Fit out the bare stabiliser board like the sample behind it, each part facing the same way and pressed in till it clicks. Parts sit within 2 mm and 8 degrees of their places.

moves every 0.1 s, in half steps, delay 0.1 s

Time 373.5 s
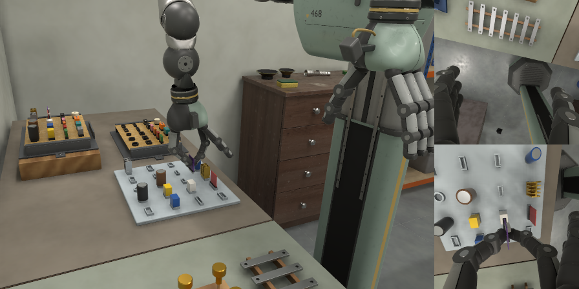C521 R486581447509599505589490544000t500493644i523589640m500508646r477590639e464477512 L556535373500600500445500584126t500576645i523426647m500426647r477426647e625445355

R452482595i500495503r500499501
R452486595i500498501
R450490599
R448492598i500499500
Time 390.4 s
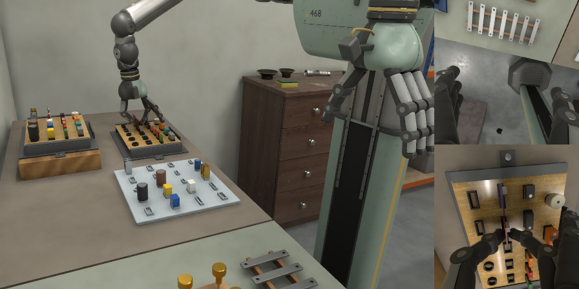C521 R435591535510599506589489544003t500489644i523584643m500510646r477578644e473480576 L556535373500600500445501584126t500576645i523426647m500426647r477426647e625445355

R504476499t500486500i500513491m500511500r500514492
R507462495i500513491m500511500r500514492e503484506
R512452484t500492501i500509493r500513491e502480502
R525458458i500507494r500511492e495484493
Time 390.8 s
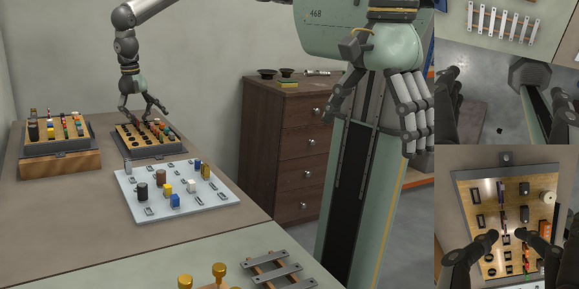C521 R436584534509599506589489544027t500477644i523597634m500521646r477596635e474477578 L556535373500600500445501584126t500576645i523426647m500426647r477426647e625445355

R541470430e487488479
R549482415i500503497e479488466
R553488408i500502498r500503497
R553494408
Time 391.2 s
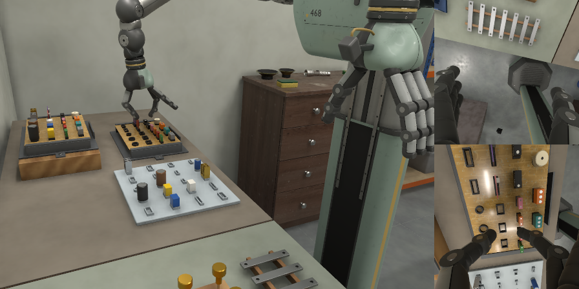C521 R445579517509599506589489544030t500476645i523601630m500523646r477601630e471475572 L556535373500600499445501584126t500576645i523426647m500426647r477426647e625444355

R555498408
R553496408r500503497
R553498410498500500500e477498430
R554502406
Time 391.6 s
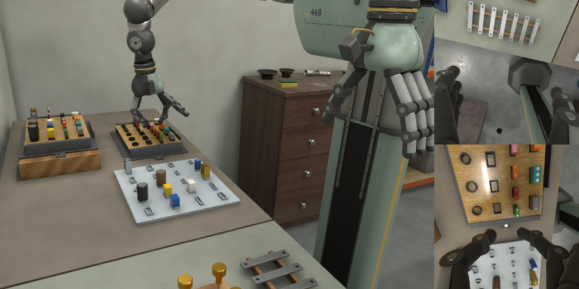C521 R457579497509599506589490544030t500476645i523602629m500523646r477600631e466475559 L556535373500600499445501584126t500576645i523426647m500426647r477426647e625445355

R551502411
R551504411500500502500
R553506410
R551508411e490508409
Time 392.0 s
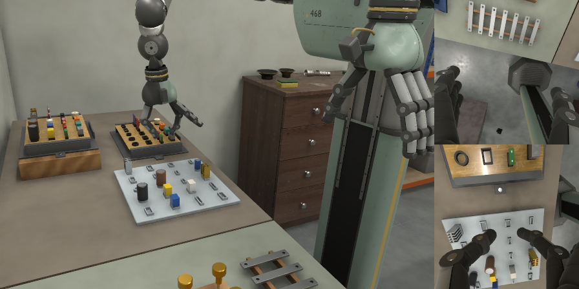C521 R468580477508600505589491544030t500476645i523602629m500523646r477600631e462476541 L556535373500600500445501584126t500576645i523426647m500426647r477426647e625445355

R551510411e494508408
R551512411e500512405
R551514411e506520404
R547516413e512520406
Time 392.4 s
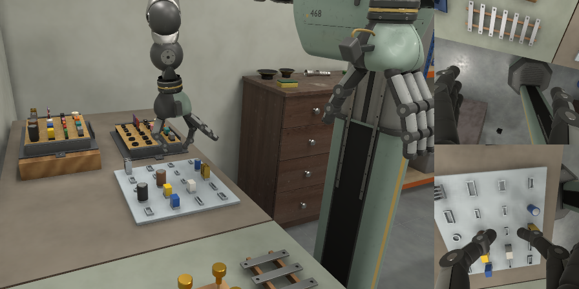C521 R480583458508600505589490544030t500476645i523602629m500523646r477600631e462479520 L556535373500600500445500584126t500576645i523426647m500426647r477426647e625445355

R544522420498500502500e517522411
R538526435e518522425
R528528454
R515528476
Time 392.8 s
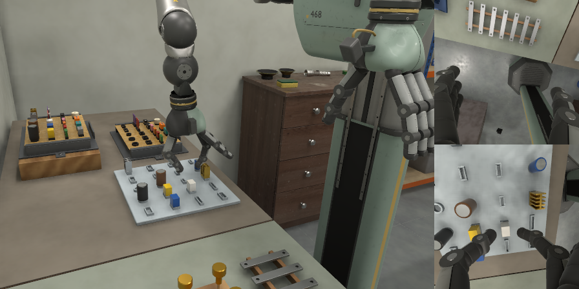C521 R488588443508600505589491544030t500476645i523602629m500523646r477600631e466483505 L556535373500600500445500584126t500576645i523426647m500426647r477426647e625445355

R505526493
R498512502
hold
hold
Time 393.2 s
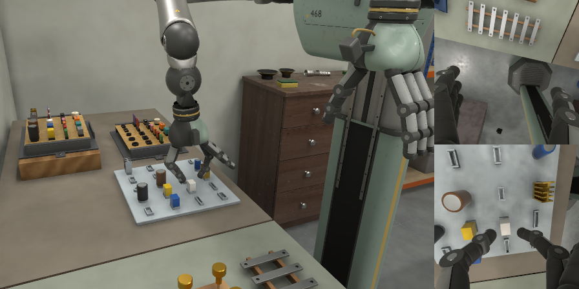C521 R489592442508600505589491544030t500476645i523602629m500523646r477600631e467486503 L556535373500600500445500584126t500576645i523426647m500426647r477426647e625445355

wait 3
R501500504
hold
hold
R501498504
hold
Rt500502500m500499500r500502498
